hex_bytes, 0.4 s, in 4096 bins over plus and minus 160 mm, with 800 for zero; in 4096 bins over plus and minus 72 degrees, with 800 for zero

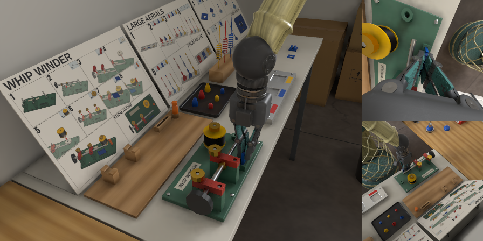R 134 480 600, 0 100 0, 88 0 -47, 5. Camera 537, -3 55 84, 100 5 0

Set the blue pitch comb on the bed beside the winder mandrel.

8027FA80F800800800FFF
